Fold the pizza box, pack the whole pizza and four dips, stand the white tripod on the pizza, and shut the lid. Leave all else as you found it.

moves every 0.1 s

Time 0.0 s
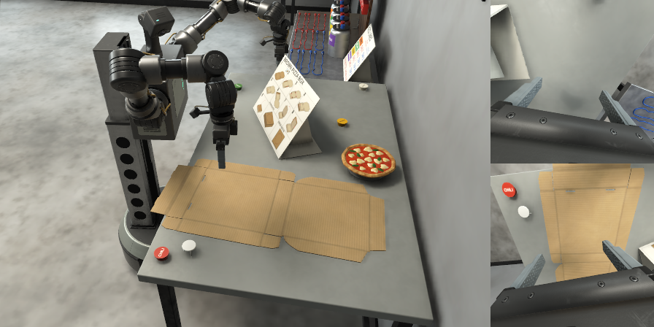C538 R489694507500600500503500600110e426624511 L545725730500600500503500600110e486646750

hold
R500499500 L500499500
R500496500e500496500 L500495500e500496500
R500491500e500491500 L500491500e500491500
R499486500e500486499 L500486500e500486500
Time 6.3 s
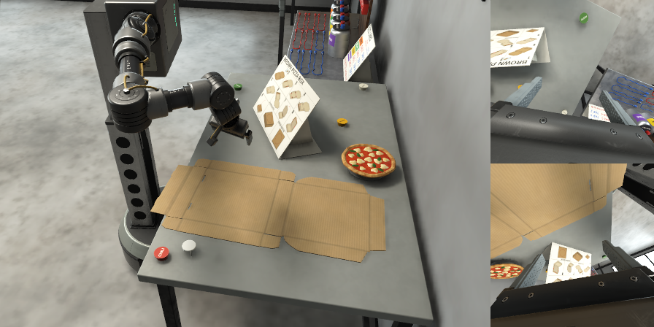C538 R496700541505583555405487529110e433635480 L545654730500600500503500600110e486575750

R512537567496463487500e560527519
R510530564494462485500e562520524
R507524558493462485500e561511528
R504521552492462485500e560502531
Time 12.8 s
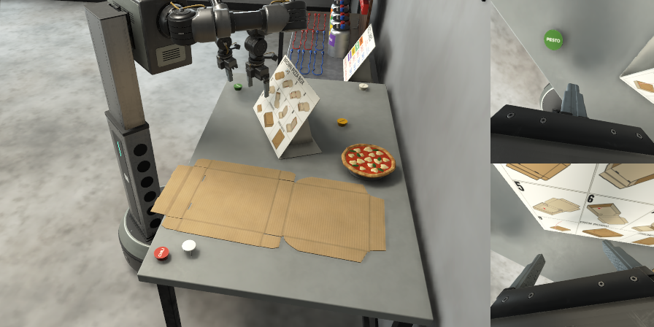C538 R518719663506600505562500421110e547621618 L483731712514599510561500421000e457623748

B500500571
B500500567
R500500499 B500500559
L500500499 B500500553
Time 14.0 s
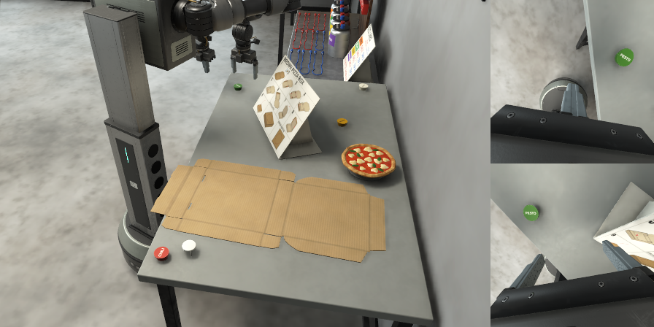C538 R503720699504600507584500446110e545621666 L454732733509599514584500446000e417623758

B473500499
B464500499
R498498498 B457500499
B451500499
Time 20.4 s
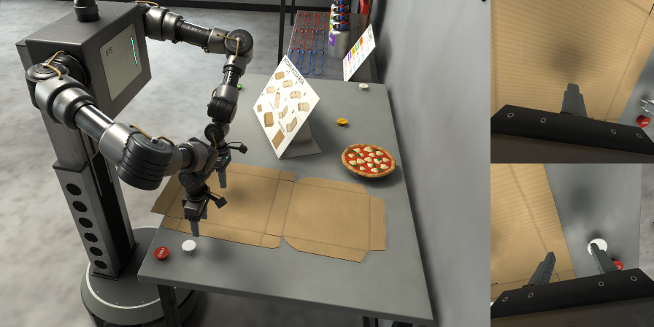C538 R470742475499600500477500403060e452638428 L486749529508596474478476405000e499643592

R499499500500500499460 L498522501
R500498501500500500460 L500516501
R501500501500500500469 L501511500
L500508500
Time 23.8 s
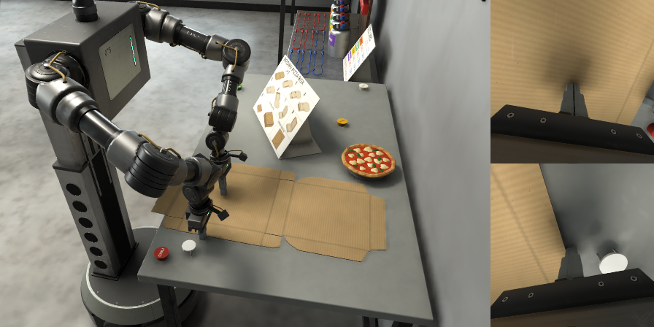C538 R472757477500600498477498403000e454649434 L486755529508596475478477405000e498649592

hold
R501500499
R500497496501500500500 L500499500
R499494494502500500500 L500496500
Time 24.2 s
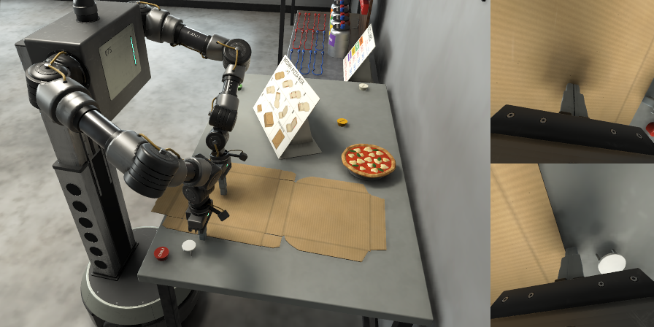C538 R472756476500600499477499403000e454648433 L486755529508596474478477405000e498649593

R499495495 L500496499
hold
hold
hold
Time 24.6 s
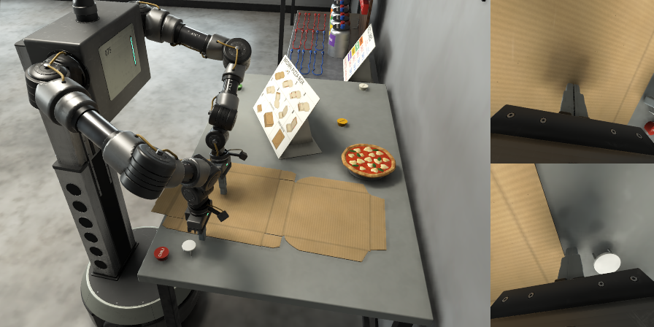C538 R472755475500600500477500403000e453647431 L486754529508596474478477405000e498649593

hold
hold
R498501500
hold
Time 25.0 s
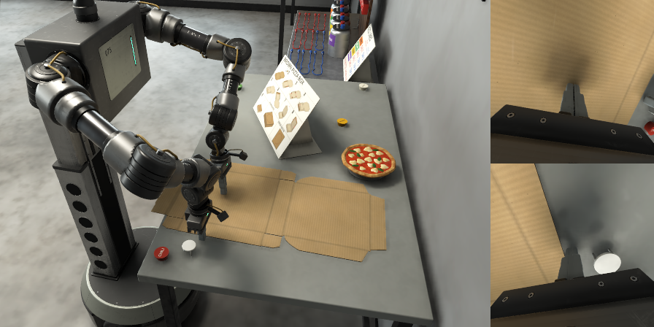C538 R471755475500600500477500403000e453647431 L486754529508596474478477405000e498649593

hold
hold
L500504501
L500508502
L501509502
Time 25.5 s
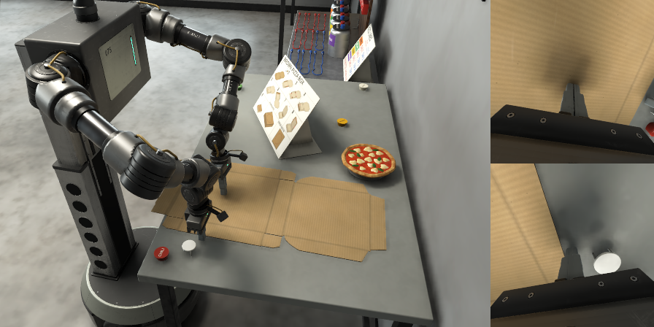C538 R471755475500600500477500403000e453647431 L486755529508596474478476405000e498650593

L501510502499499500500
R500500500
L501510501
hold
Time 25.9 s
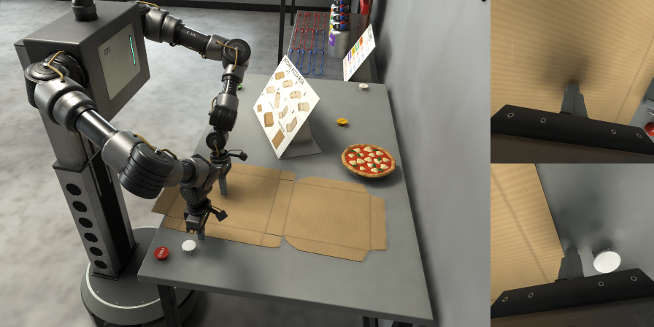C538 R471755475500600500477500403000e452647431 L486756529508596473478475406000e498650594

hold
hold
R502503499500499500500
R502506499
R501506499
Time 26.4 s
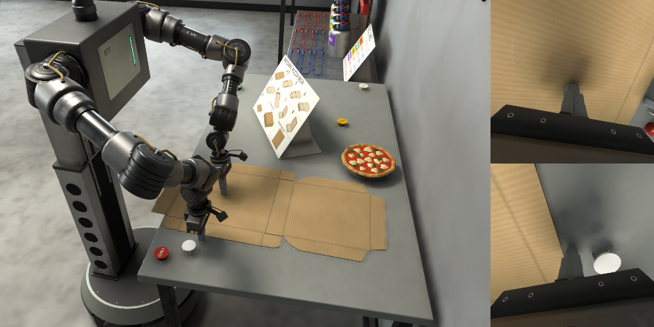C538 R471756475500600500478500402000e452648431 L486756529508596473479475406000e498650594

R501505500
R502503504 L501511500
R503502509 L500512500
R504502512501500500500 L500512499
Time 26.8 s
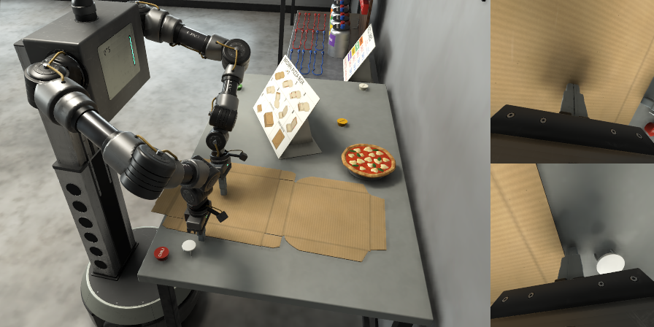C538 R471757476500600500478500402000e453649432 L486756529508596473479475405000e498650594

R504501511 L500513498
R504496509
R504490510
R505485512
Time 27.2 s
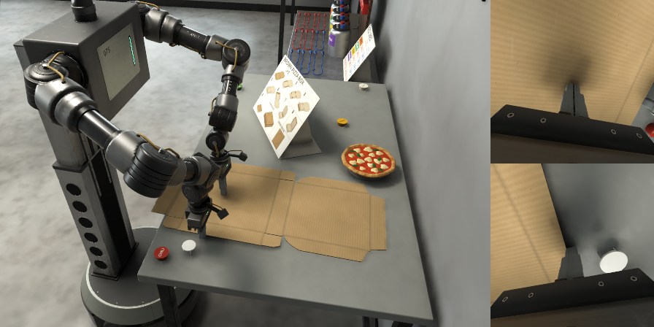C538 R471755477500600499478499403000e454648434 L486756529508596474478476405000e498650593

R505483512
R505483512
R504485510
R502495502
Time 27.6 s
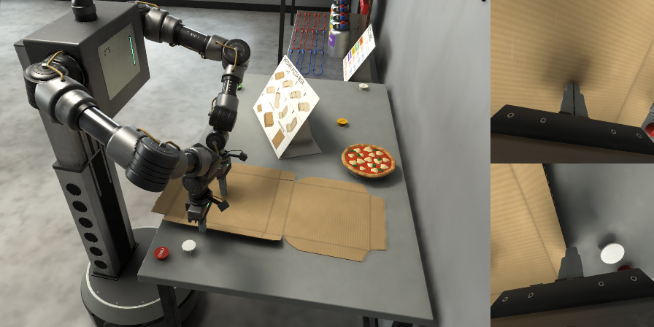C538 R472749480500600499478499403000e456644434 L486756529508596474478476405000e498650593

R500506493
R499513488e492504491
R499515487
R500516490
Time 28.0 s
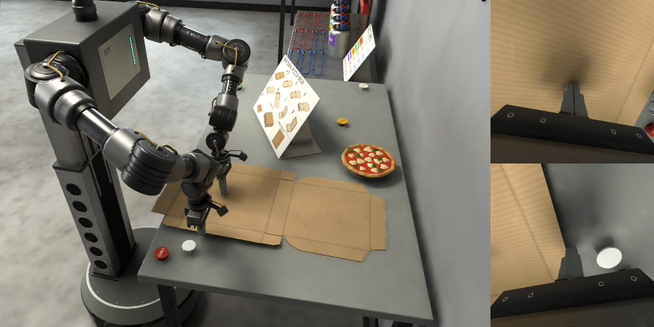C538 R471753477500600500478500402000e453646431 L486756529508596473478476405000e498650593

R500516494
R502511501
R503505505
R504501508
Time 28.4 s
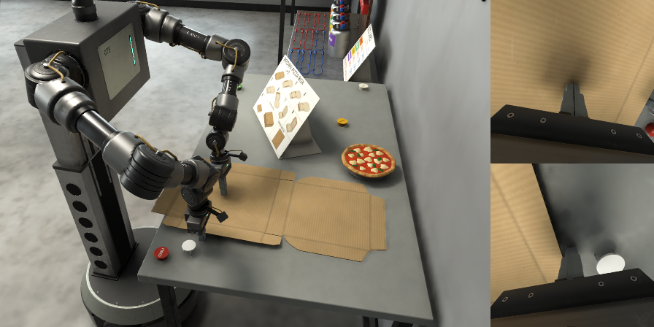C538 R471757476500600500478500403000e453649432 L486756529508596474478476405000e498650593

R504500509
R504493508500500500500
R504486510
R504482513 L500512499
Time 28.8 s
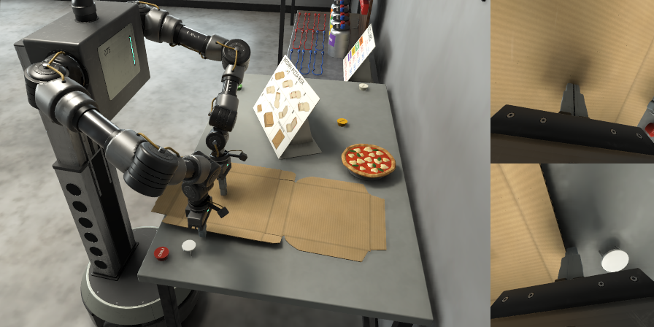C538 R472754479500600500478500403000e455647433 L486756529508596474478476405000e498650593

R505483516 L500512500
R506485520 L501511501
R507487522 L501510501
R507492525
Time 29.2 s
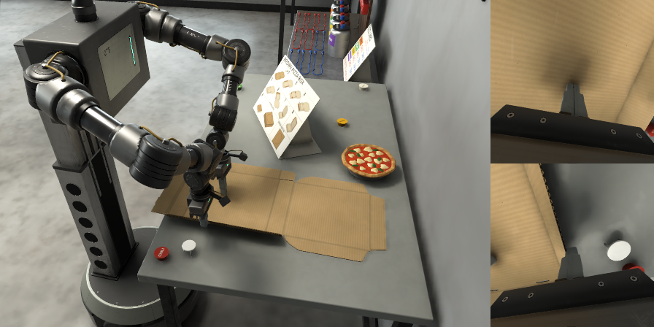C538 R473747484500600499478500403000e458644437 L486756529508596474478476405000e498650594

R508497527
R508502528
R507506526e512504523
R506509523
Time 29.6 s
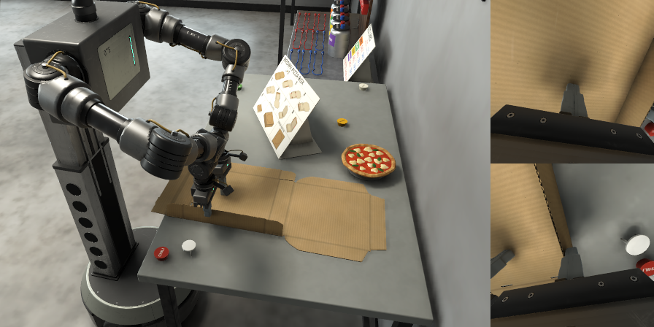C538 R475746494501600500478500403000e462644445 L486756529508596473478475406000e498650594

R505509518
R502502503
R498495489503500500500
R494493479505500499500
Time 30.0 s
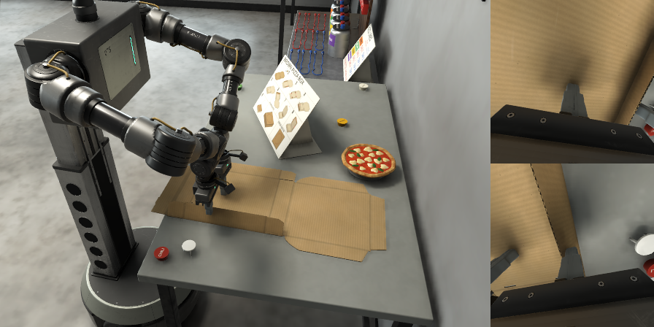C538 R476747496500600501478501402000e463644445 L486756529508596473479475406000e498650594

R490497476507500498500
R483501478510500498500
R476504483511500498500
R469507494511500498500
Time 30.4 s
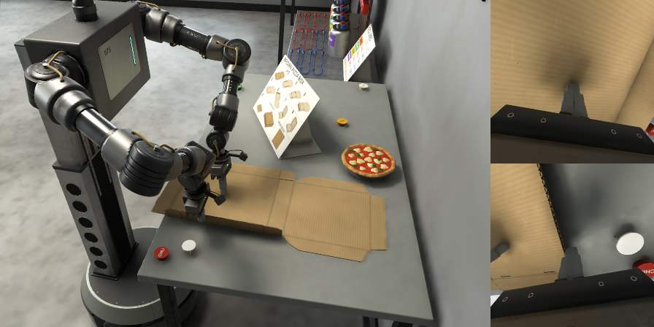C538 R469746487504599513478514403000e451645428 L486756529508596473479475406000e498650594

R463509504511500498500
R461511511510500498500e469518478
R460512514509500498500e470520482
R460511515509500498500e468522484 L501511501
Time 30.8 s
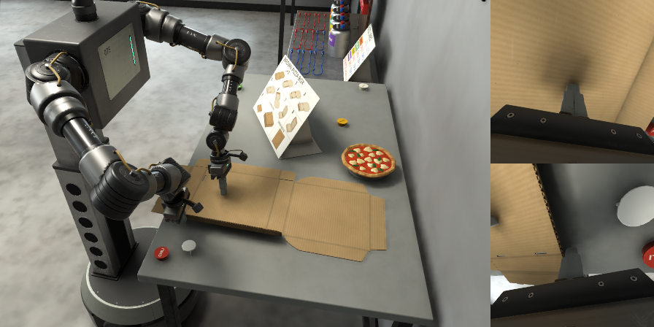C538 R452750490507596527479528406000e438652418 L486756529508596473479475406000e498650594

R462510515509500498500e468521486
R475507519506500499500e485517497 L501512501
R489505524e506514510 L501513501
R501505528e520512520
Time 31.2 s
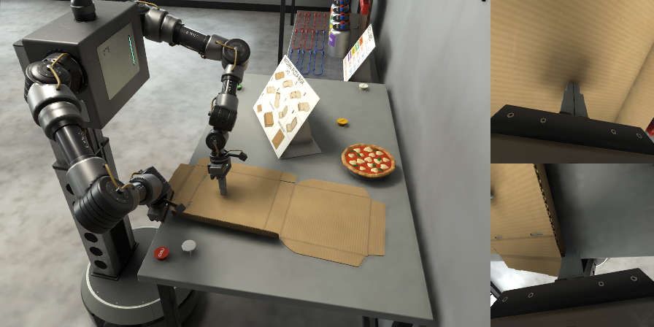C538 R441752497509593535479536409000e431659416 L486756529508596473478476405000e498650594

R507506528498499502500
R512509525494499503500
R518506520490499503500
R523501513487499503500 L501513501501500500500
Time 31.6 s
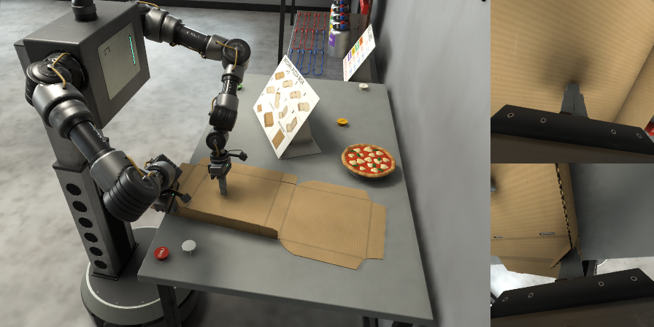C538 R445753507507596529479529407000e445661429 L486756529508596473478475406000e498650594

R525500509485500504500
R527500503485500504500
R528500497485500503500
R529500491486500503500
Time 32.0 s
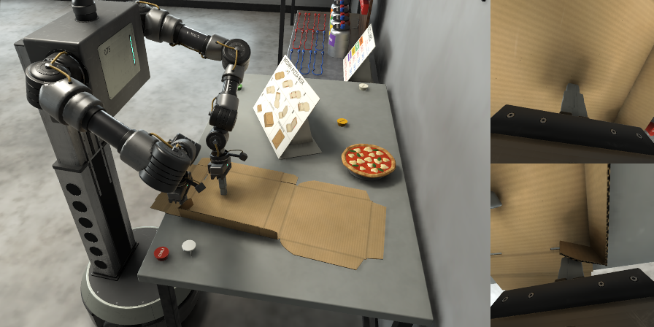C538 R454753509502600509478509403000e460656448 L486756529508596473478475406000e498650594

R527500485487500503500
R522500480489500503500 L501512501
R517500478490500502500 L501510501
R510500484493500501500
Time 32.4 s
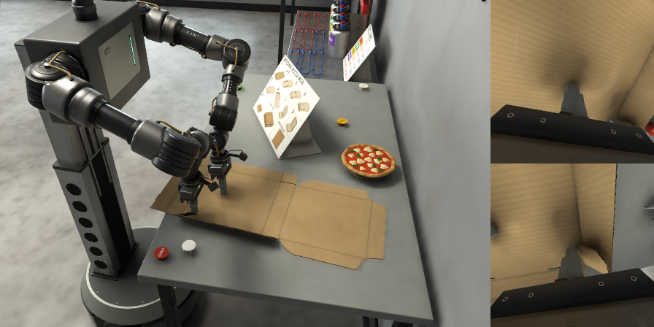C538 R462753502498600493478493403000e465652455 L486756529508596473478475406000e498650594

hold
hold
R502500499
hold
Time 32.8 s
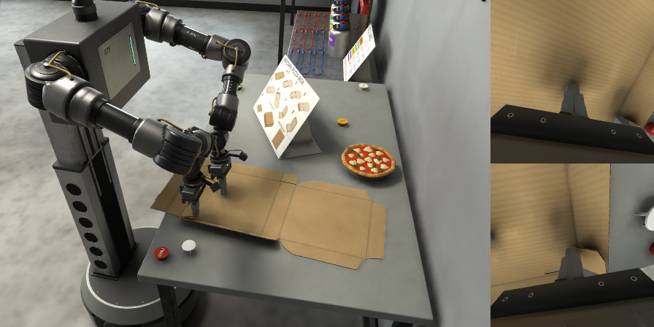C538 R463753501499600490478490403000e466651456 L486756529508596473478475406000e498650594

hold
hold
hold
R500494509503503500500 L501503501
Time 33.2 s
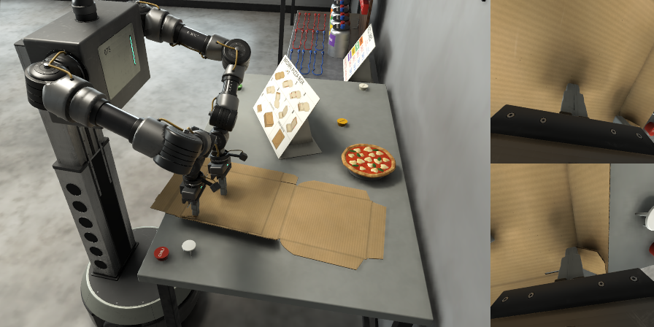C538 R464753501499599490478490403000e466651456 L486756529508596473478475406000e498650594

R498486518505505499500 L501495503
R498477520507505498500e503486497 L502486508502501500500
R499471518508504498500 L502478516504502501500
R505470515509502497500 L502474526506504502500
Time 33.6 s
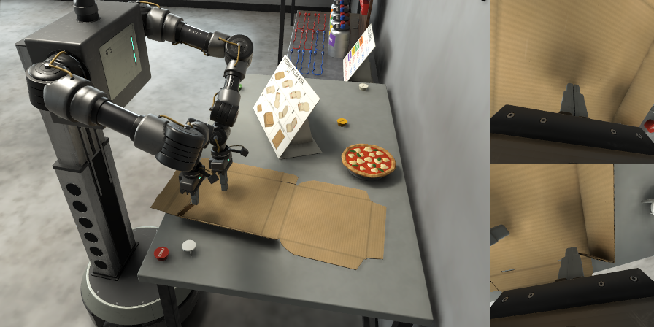C538 R463744508501600499472500404000e467646455 L487750533507597476477478405000e499645596

R513475514509501495500 L504473535508504502500e509467513
R528490518509500493500 L506477540509504502500
R540505524508501492500 L509482544509504502500
R546515527507501491500 L512490546508503502500
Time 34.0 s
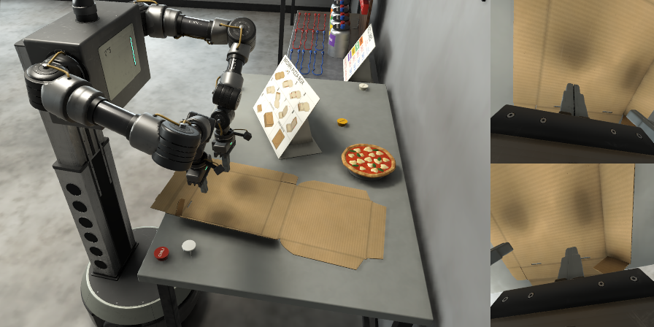C538 R473739516509599512471514405000e466645452 L489741548503599487472488405000e503633603

R545518528506501490500 L515496548507501502500e503498535
R535523521505501492500 L516501548506500502500
R522527513503501495500 L516504548505500501500
R510528506502500497500 L517505548505500501500e498505540
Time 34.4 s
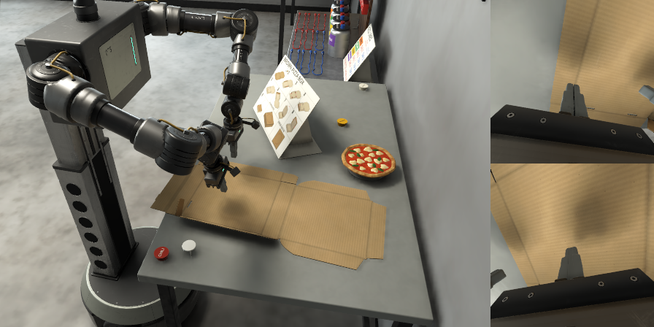C538 R488748525519596518472523407000e465653457 L495740569501600495471496404000e503632619

R503524501 L515505544505500501500e497506537
R500518500e497510503 L510503529e497504522
R500512500
R500509500
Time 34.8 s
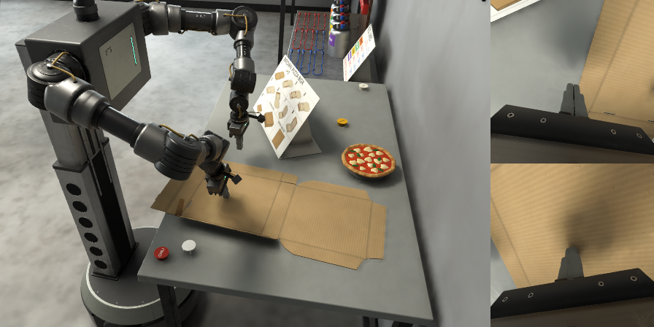C538 R489755525521596519472525407000e464657459 L500741581500600500471499404000e502633629

R499509499
R499509499 L500501499
hold
hold
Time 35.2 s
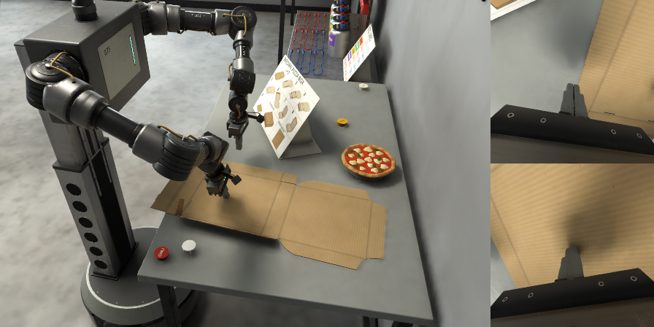C538 R489756525521596520473525407000e464658458 L499741581500600500471500404000e502634629

R499509499
hold
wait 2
L503501499
hold
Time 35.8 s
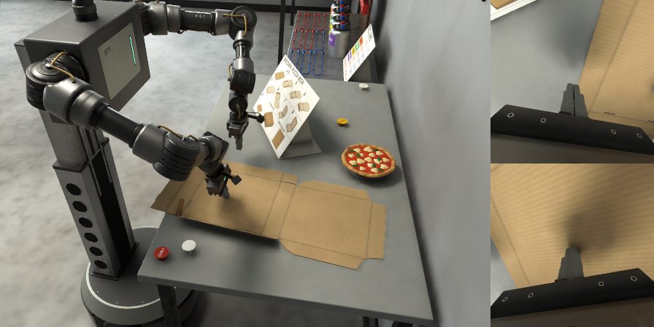C538 R489756525521596520473525407000e464658458 L499741581500600500471500404000e502634629

hold
hold
L501515500
L501529500
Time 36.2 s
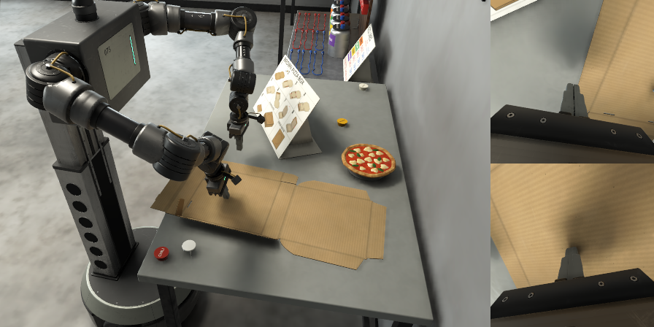C538 R489756525521596520473525407000e464658458 L499743581500600500471500404000e502635628

L501534501
L502530500
L501523500
L501514498
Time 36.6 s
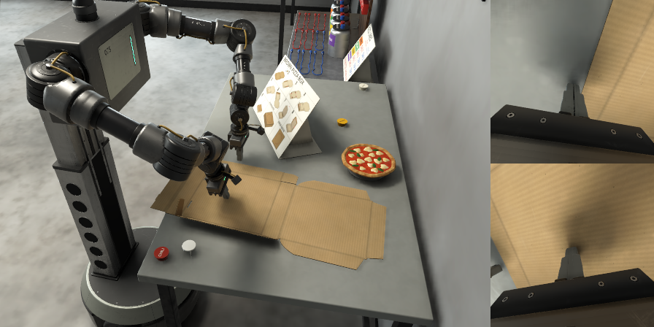C538 R489756525521596520473525407000e464658458 L500756581500600500471500404000e501645626

R500510500 L499507495e498510498
R500510501 L498502491e498510498
R500511502 L498503490
R500512503 L499502490
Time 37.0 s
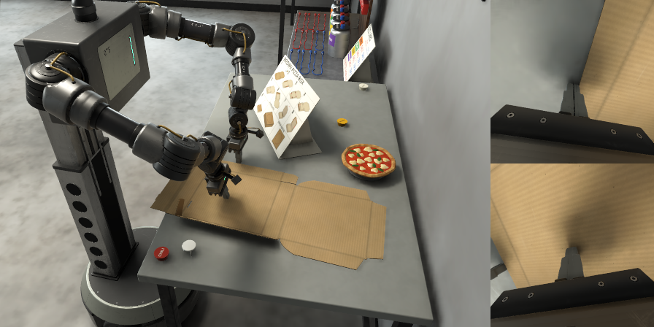C538 R489756525521596520473525407000e464658459 L499757578500600500471500404000e500648625

L499496491
L499490491
L499486490
L498484489
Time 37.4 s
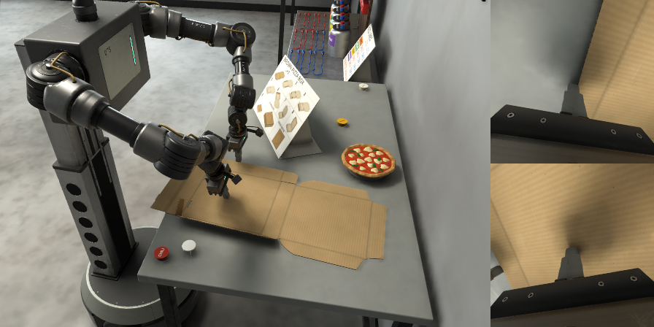C538 R489756525521596519472524407000e464658459 L498754577501600502471502404000e501646624

L498483488
L498485489498501501500
L501494496
L504505506
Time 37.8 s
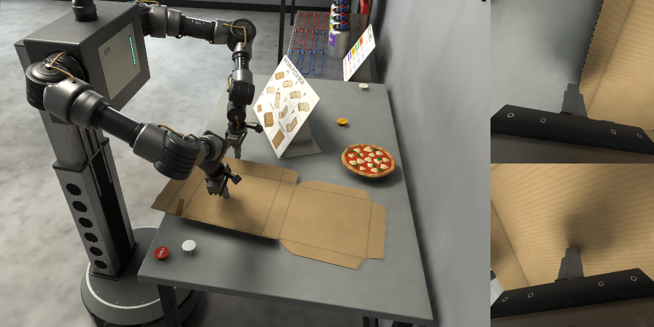C538 R489756525521596519473524407000e464658459 L498749576501600502471502404000e502643624

L505513511
L505517513
L504517510
L503515504
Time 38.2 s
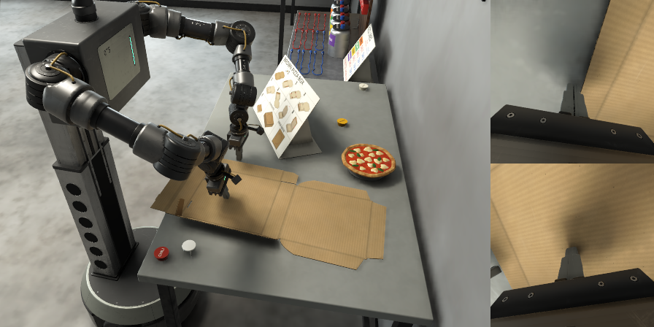C538 R489756525521596519473524407000e464658459 L499755580500600500471500404000e500647628

L502510498
L500505494
L499502491
L498501490
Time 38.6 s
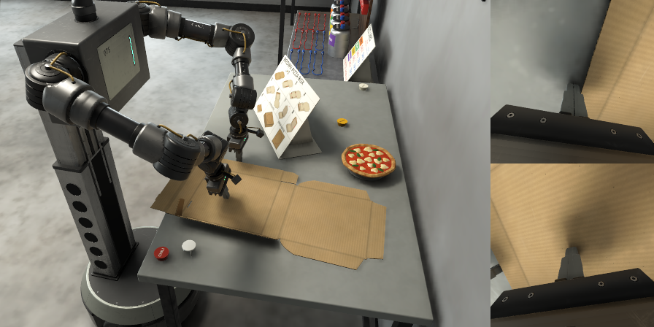C538 R489756525521596519473524407000e464658459 L499757579500600500471500404000e500648626

L499494491
L499486491
R500511502 L498482487
R500510501 L497483484
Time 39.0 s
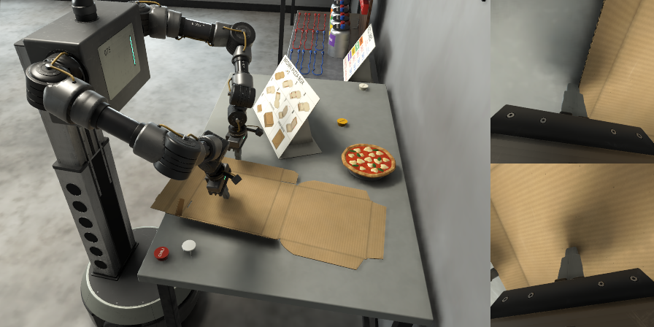C538 R489756525521596519473524407000e464658459 L498752576500600501471501404000e501646624

R500509500 L496485481
L495487477e503490483
R499509500 L493491474
R499509499 L493496470
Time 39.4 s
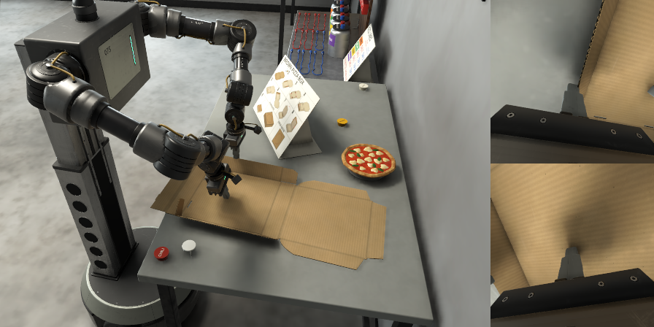C538 R489756525521596519473524407000e464658459 L496746570501600501471501404000e502642618

L492503469
L493508472
L494509477
R499509499 L496509483
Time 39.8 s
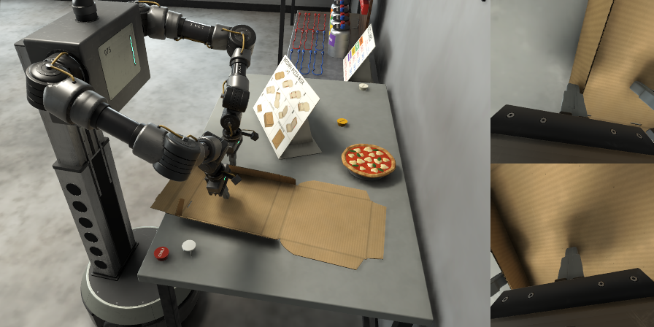C538 R489756525521596520473525407000e464658458 L493747560500600501471501404000e502644609

L500502497
L504495510498500501500
L506493521495500501500
L504496526493500502500
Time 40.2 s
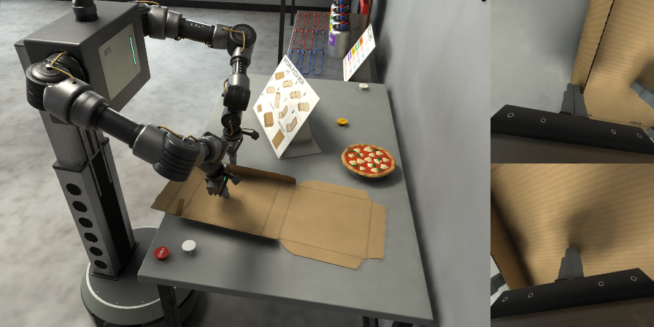C538 R489756525521596520473526407000e464658458 L494746563500600498471498404000e502643614

R499509499 L497500528491500503500
L488504527489500504500
L476507521489500504500
L466509515490500504500e487515541
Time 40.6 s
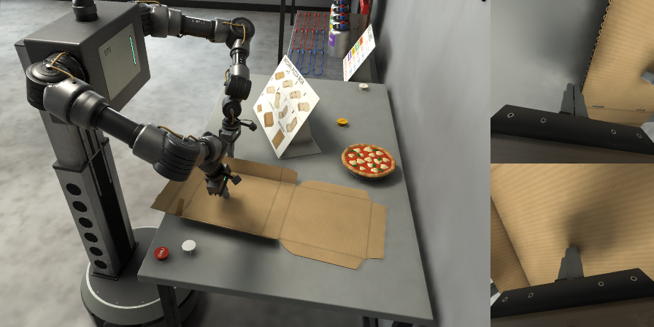C538 R489756525521596520473525407000e464658458 L489747573495599484471483406000e499646636

L460511511490500503500e486516534
L459511509491500503500
L457511509491500503500
R499510499 L460510507491500503500
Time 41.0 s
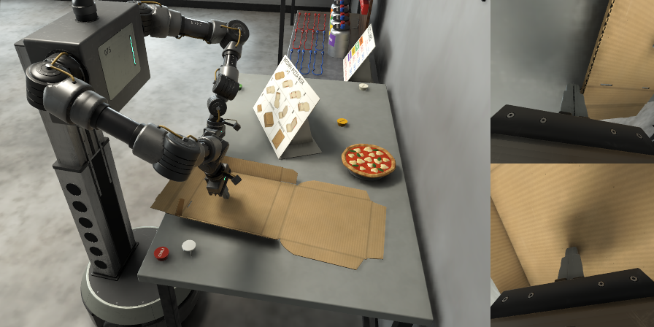C538 R489756525521596520473525407000e464658458 L471752577491595471472469409000e492653649

R499511499 L469507497
R500512499 L478504485
L486504475
L492505473503500500500
